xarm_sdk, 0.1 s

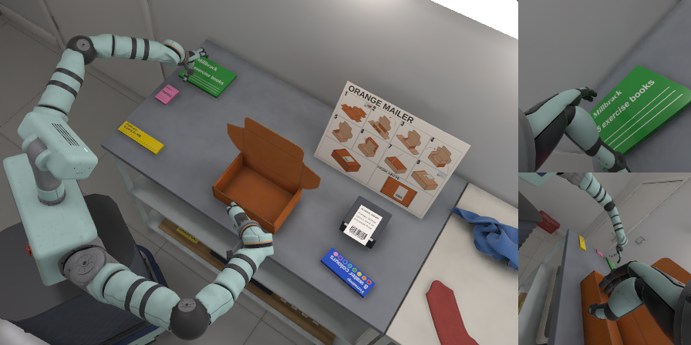R 503 -201 944, 2 34 -94, 8 94 34, 30, tips 13 18 105, 18 61 105, 4 60 106. L 667 443 869, 1 0 -100, -86 -50 -1, 81, tips 13 31 89, 18 -110 90, 3 -110 91. Base. Camera 273 -749 2300, 24 42 -87, 88 -48 1
right.set_servo_cartesian([503.1, -201.2, 944.2, 160.1, -0.4, 175.0])
right.set_gripper_position(320)
right.move_thumb(13.0, 17.6, 104.7)
right.move_index(18.1, 60.7, 105.2)
right.move_middle(3.6, 60.3, 105.7)
left.set_servo_cartesian([666.9, 442.8, 868.9, -179.5, -0.2, -59.8])
left.set_gripper_position(850)
left.move_thumb(13.1, 31.1, 88.7)
left.move_index(17.9, -110.2, 89.9)
left.move_middle(3.3, -110.5, 90.7)
base.move(0.0, 0.0, 0.0)

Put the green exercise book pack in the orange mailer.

right.set_servo_cartesian([503.2, -202.8, 943.8, 160.0, -0.4, 175.0])
right.set_gripper_position(324)
right.move_thumb(13.1, 17.6, 104.7)
right.move_index(18.2, 60.8, 105.1)
left.set_servo_cartesian([666.9, 441.4, 869.7, -179.4, 0.0, -59.8])
left.move_thumb(13.0, 31.0, 88.7)
left.move_index(17.9, -110.4, 89.7)
left.move_middle(3.4, -111.1, 90.6)
base.move(4.1, 27.8, -2.3)
